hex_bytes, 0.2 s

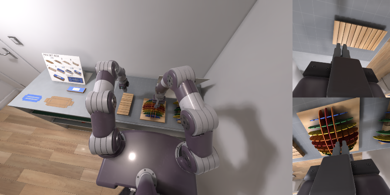R 100 745 404, 1 100 0, 99 -1 -16, 9. L -196 730 557, -1 100 1, -15 1 -99, 8. Base. Camera 866, 0 84 55, 100 0 0

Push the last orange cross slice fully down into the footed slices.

80980C841800800800E6A800800800800800800E73800800800
